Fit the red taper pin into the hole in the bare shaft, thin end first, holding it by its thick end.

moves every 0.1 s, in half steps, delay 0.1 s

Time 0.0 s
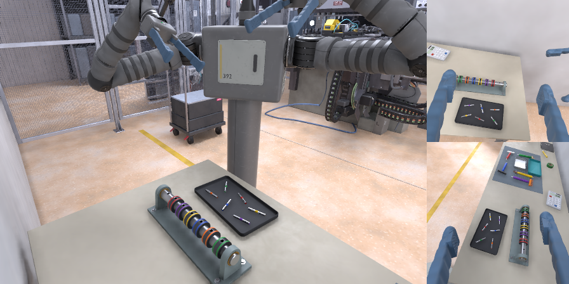C525 R483526435558555439447469421124e393549502 L532505418429551451441496581124e638523423

hold
L497516494503496499500
L492542482510488499500
L485574469515480497500
L481598460522474498500
L480612454523470497500
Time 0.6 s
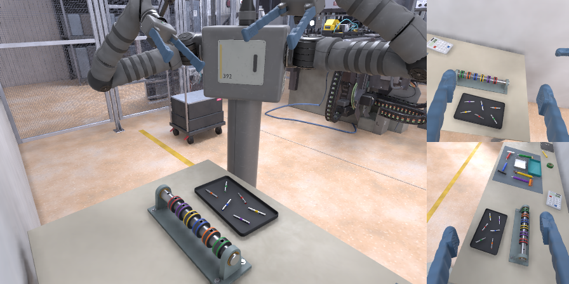C525 R483526435558555439447469421124e393549502 L530514413434555448434491575124e637526422

L479618452523466497500
L479618452522464498500
L479616452520464497500
L480618454519462499500
L481618455517462498500e468518484
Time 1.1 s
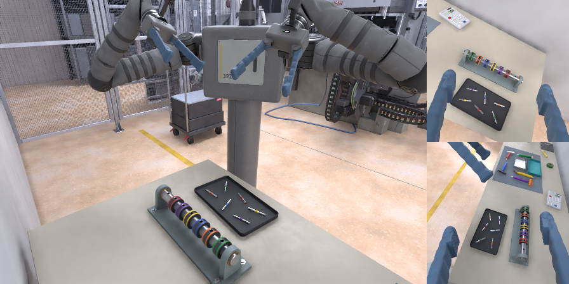C525 R483526435557555439447469421124e393549502 L526539403449565443418482554124e631533418

L486622467516460500500e473498487
L494622483514460499500e477478487
L500622500513460501500e476440486
L505618512512460500500e468402484
L509614517511460501500e449370485
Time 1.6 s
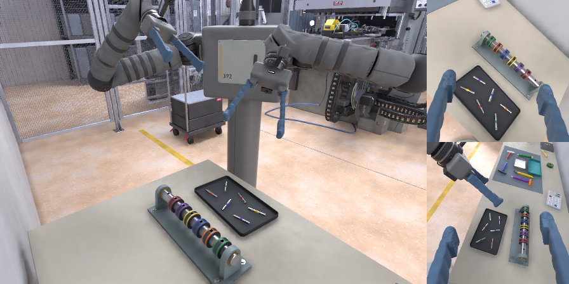C525 R483526435557555439447469421124e393549502 L524565400466571438406478526124e625527415

L512614520509460500500e419356485
L514616519509460500500e388360488
L517620519508458502500e352374490
L518618517506458501500e335406495
L517602514504462500500e350446498
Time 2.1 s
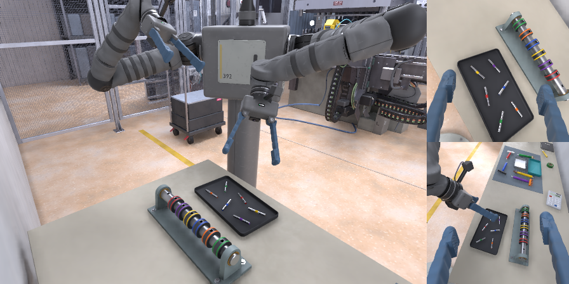C525 R483526435557555439447469421124e393549502 L526589404483573434403475497124e601500412

L513578510503470499500e384480499
L508548507502482501500e431496500
hold
hold
hold
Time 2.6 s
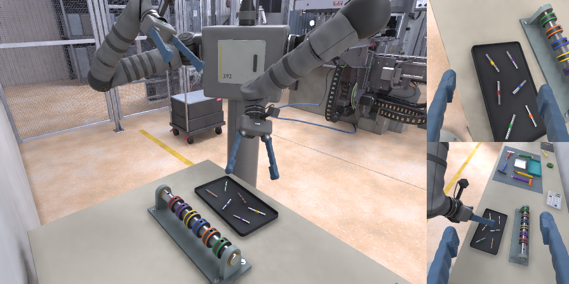C525 R483526435558555439447469421124e393549502 L527599405491574433405474484124e585498412

hold
L497506496513498498460
L495514493524498498460
L492520489536496497460
L492524486543496497500
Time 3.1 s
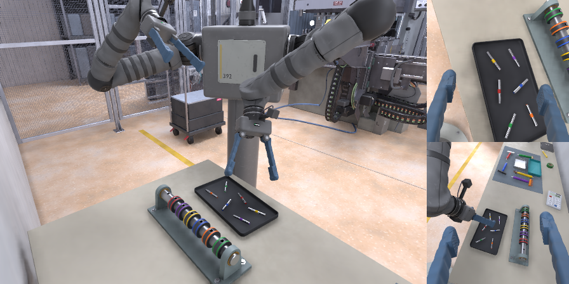C525 R483526435558555439447469421124e393549502 L527601404494581441405478480110e591499412

L490526485548496497460
L490526485549496498460
L489526487549496498460
L487524486549496498460
L487524486550496496460
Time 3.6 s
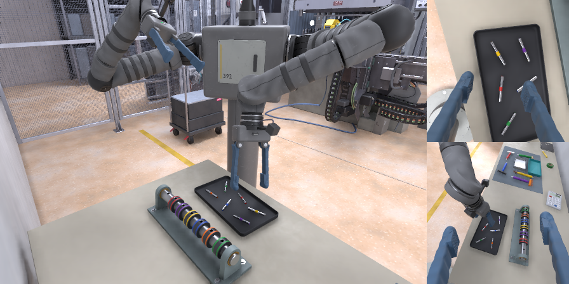C525 R483526435558555439447469421124e393549502 L525607402498596472405489471049e600506411

L488526484548494497464
L491530488540496497500
L492532493531496497500
L495524497519498499500
hold
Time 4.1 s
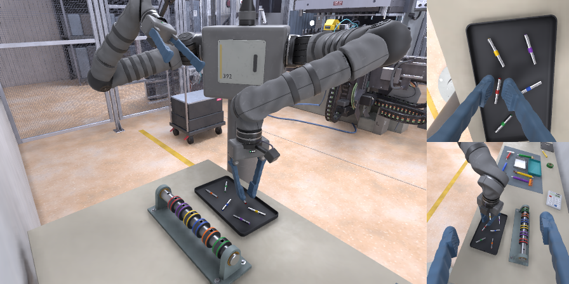C525 R483526435557555439447469421124e393549502 L523613399501600499406500467013e598514409

L498504499
hold
L500500500500500500500
L500500500
L500504500
L498512499
L498520499
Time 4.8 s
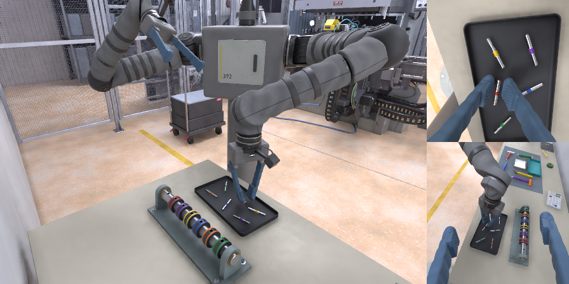C525 R483526435558555439447469421124e393549502 L522613399500600501406500467013e598515409

L500524500
L500522500
L500520500
L500514500
hold
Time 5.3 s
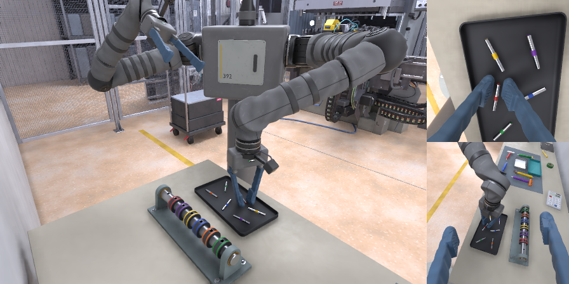C525 R483526435558555439447469421124e393549502 L522617399500600500406500467013e597517409

hold
L500512500500500500493
hold
hold
hold
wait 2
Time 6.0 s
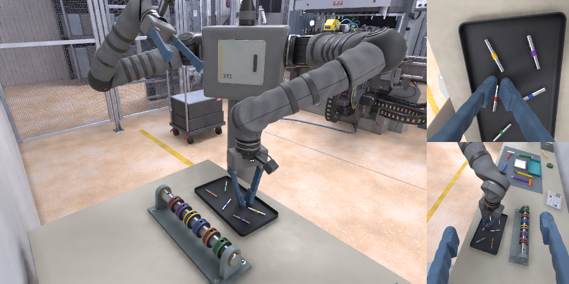C525 R483526435558555439447469421124e393549502 L522617399500600500406500467004e597517409

L500500500
hold
hold
hold
hold
hold
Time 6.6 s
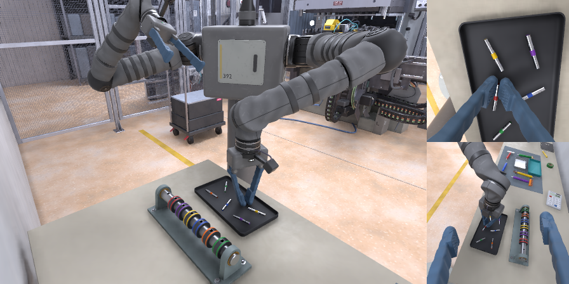C525 R483526435558555439447469421124e393549502 L522617399500600500406500467002e597517409

L500500500
hold
hold
hold
hold
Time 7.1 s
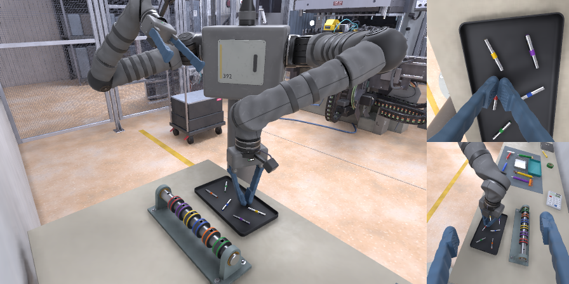C525 R483526435558555439447469421124e393549502 L522616399500600500406500467000e597516409

hold
L500504500500500500507
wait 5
L502498501
L502496501
L502498501
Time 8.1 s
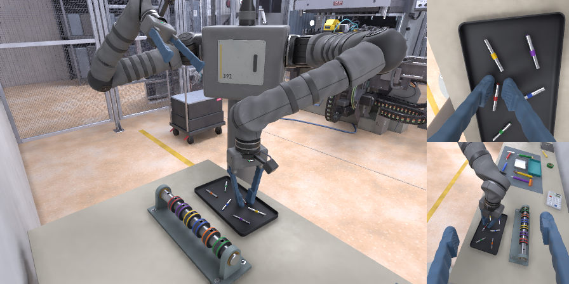C525 R483526435558555439447469421124e393549502 L522617399500600500406500467013e597516409

L502502501
L500508500
L500512500
L500512500
hold
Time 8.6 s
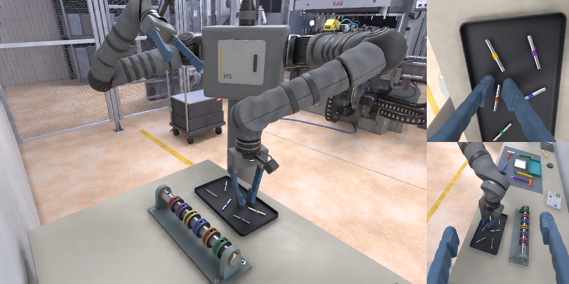C525 R483526435558555439447469421124e393549502 L522617399500600500406500467013e597517409

hold
L500512500500500500494
hold
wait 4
L499510502502500501500
L499508502504500500500
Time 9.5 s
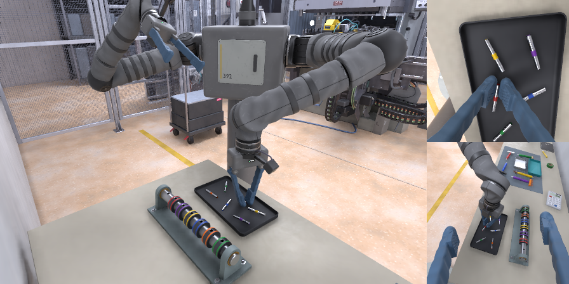C525 R483526435558555439447469421124e393549502 L522617399500600500406500466005e597517409

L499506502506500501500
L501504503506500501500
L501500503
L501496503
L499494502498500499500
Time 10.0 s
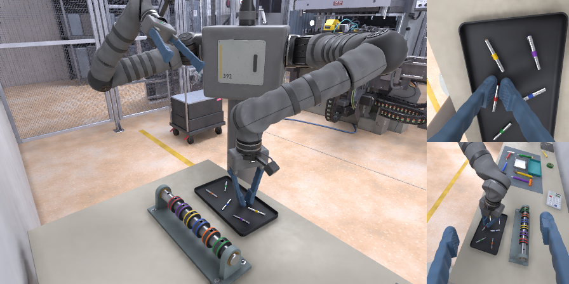C525 R483526435558555439447469421124e393549502 L522617399499600503406500466004e598517409

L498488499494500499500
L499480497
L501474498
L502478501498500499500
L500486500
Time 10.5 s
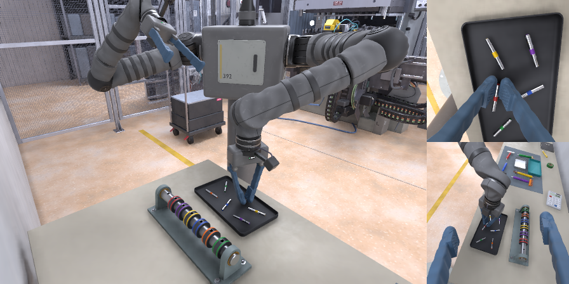C525 R483526435558555439447469421124e393549502 L522614399500600500406500466005e598515409

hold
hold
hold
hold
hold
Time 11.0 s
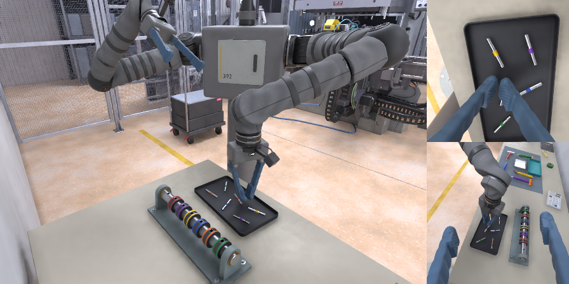C525 R483526435558555439447469421124e393549502 L522612399500600500406500466004e598514409

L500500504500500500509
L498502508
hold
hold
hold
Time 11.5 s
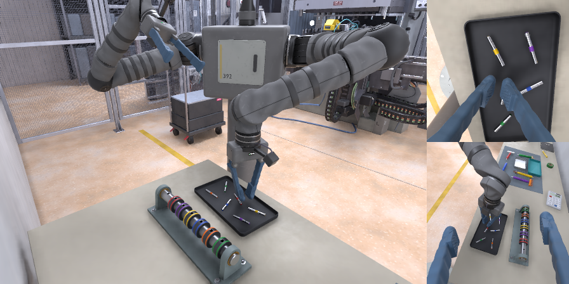C525 R483526435558555439447469421124e393549502 L522613400500600500406500466013e598514409

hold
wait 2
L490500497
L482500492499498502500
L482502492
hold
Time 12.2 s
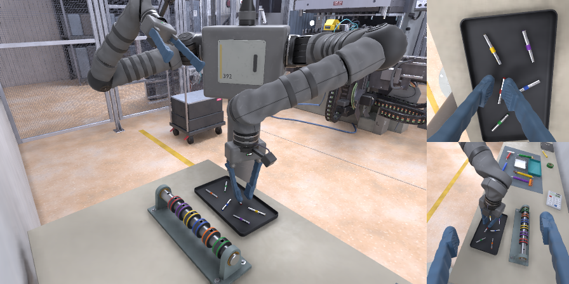C525 R483526435558555439447469421124e393549502 L520613399500600500406500466013e596515409

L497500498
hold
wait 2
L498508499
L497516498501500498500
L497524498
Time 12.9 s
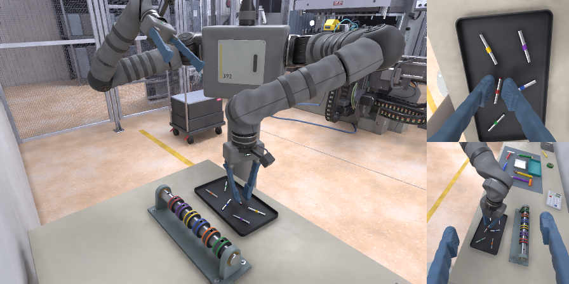C525 R483526435558555439447469421124e393549502 L519613399500600500406500466013e595515409

L497524498
L498522499
L500516500
hold
hold
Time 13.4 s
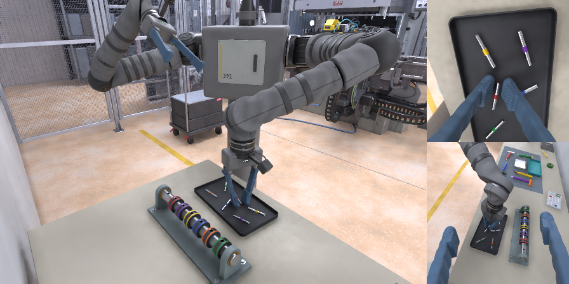C525 R483526435558555439447469421124e393549502 L519617399500600500406500466013e594517408

L502510501500500500494
hold
hold
hold
hold
hold
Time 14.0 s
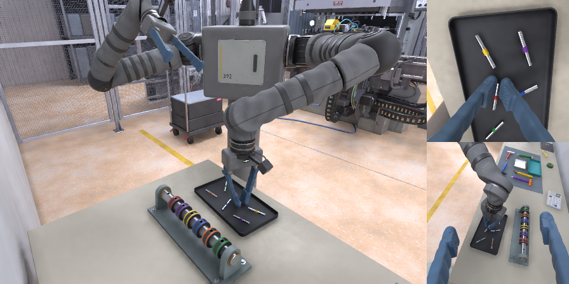C525 R483526435558555439447469421124e393549502 L519617399500600500406500466005e594518408

L502506501502500501500
L502506501504500500496
L502504501506500501500
L502504501506500501500
L502500501503500502508
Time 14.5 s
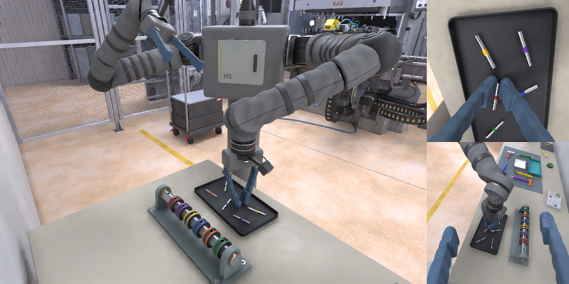C525 R483526435558555439447469421124e393549502 L519617399499600502406500466004e595518408

L502498501
L500494500498500499500
L504498500496500495500
L502488501
L502476501497500498500
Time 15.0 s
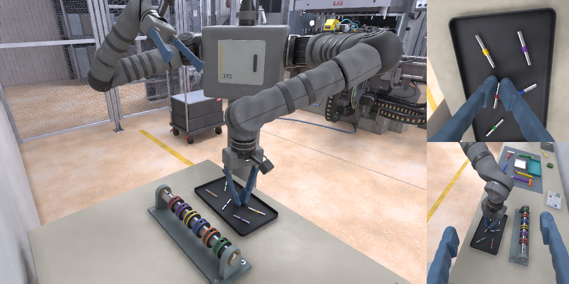C525 R483526435558555439447469421124e393549502 L519616399500600501406500466004e595517408

L500478500
hold
hold
hold
L500500500500500500509
hold
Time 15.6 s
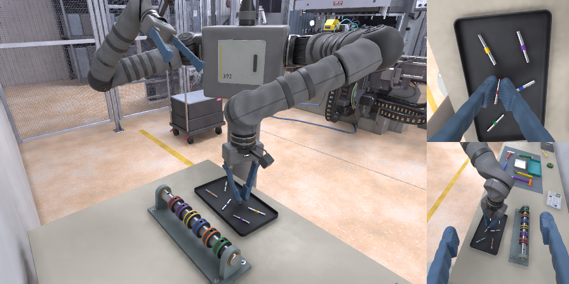C525 R483526435558555439447469421124e393549502 L519613399500600500406500466004e595515409

hold
hold
L500504500
L498512499500498500500
L498520499500496500500
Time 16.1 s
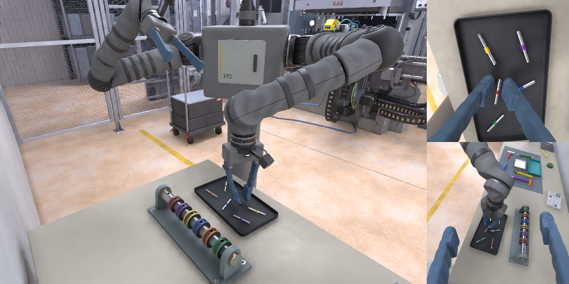C525 R483526435558555439447469421124e393549502 L519614399500600500406500466013e595516409

L498524499
L499524502
L499524502
L500522500
hold
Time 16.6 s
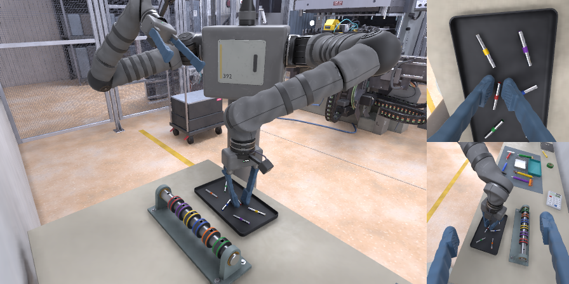C525 R483526435558555439447469421124e393549502 L519617399500600500407500464013e594518408

hold
hold
L500520500500500500494
hold
hold
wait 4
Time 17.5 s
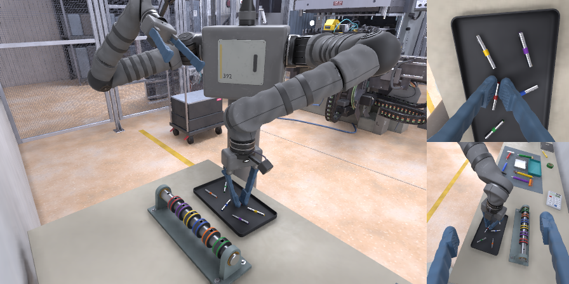C525 R483526435558555439447469421124e393549502 L518617398500600500407500464005e594518408

hold
L502516501503500499500
L502512501504500500500
L501510503506500501500
L501506503506500501500
